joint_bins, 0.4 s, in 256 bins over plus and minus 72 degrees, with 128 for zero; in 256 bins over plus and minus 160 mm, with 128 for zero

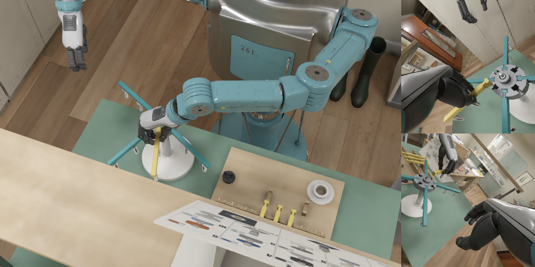R joints 149 85 -107 105 102 -85 3, 427 -420 333, 0 0 -100, 94 34 0, 44, tips 15 17 124, 22 76 125, 4 76 125. L joints 112 -5 -87 54 105 -60 -11, 550 -146 274, 7 -1 -100, -35 94 -4, 7, tips 14 -36 125, 22 -58 126, 4 -58 127. Torso joints 298. Base. Camera 1098 232 1400, -46 -21 -86, -38 92 -2

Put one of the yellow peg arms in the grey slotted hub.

128 128 128 128 128 128 128 116 128 128 128 128 128 128 128 128 128 126 129 127 131 126 130 130 0 128 128 128 128 128 128 128 128 128 128 128 128 128
